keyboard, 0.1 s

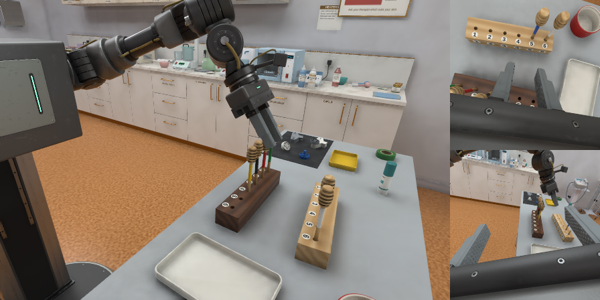R -266 67 242, 52 12 84, 80 -40 -44, 110. L 106 202 503, 50 82 -28, -49 1 -87, 31. Camera 1265, 1 42 91, 100 -3 0

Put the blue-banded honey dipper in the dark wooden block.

L> d12 f2 s13 q1
